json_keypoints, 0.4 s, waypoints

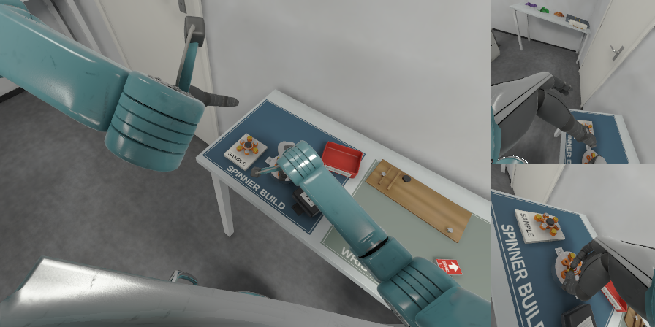R 491 -26 41, 0 0 -100, 100 4 0, 3, tips 18 32 107, 19 56 109, 7 44 67. L 420 143 336, 72 -36 -59, -23 -93 29, 96, tips 15 12 123, 21 -106 124, 4 -106 125. Base. Camera 114 12 626, 54 10 -83, 18 -98 0
{"right": {"points": [491.1, -25.7, 160.8, 479.7, -26.1, 40.8, 502.3, -25.1, 40.8], "thumb": [18.1, 32.4, 107.1], "index": [18.8, 56.4, 108.6], "middle": [6.7, 43.6, 66.9]}, "left": {"points": [332.9, 186.5, 406.7, 406.3, 89.1, 352.7, 433.2, 197.0, 319.5], "thumb": [15.2, 11.9, 123.1], "index": [21.2, -105.6, 124.2], "middle": [4.1, -106.2, 125.3]}, "base": [0.0, 0.0, 0.000]}

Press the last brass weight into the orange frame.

{"right": {"points": [491.6, -26.6, 149.7, 481.4, -27.0, 29.7, 501.4, -26.1, 29.7], "thumb": [18.0, 34.0, 105.7], "index": [19.4, 52.3, 106.2], "middle": [6.7, 43.6, 66.8]}, "left": {"points": [333.1, 186.4, 406.9, 406.4, 89.1, 352.9, 433.3, 196.9, 319.7]}, "base": [-0.1, -0.1, 0.000]}
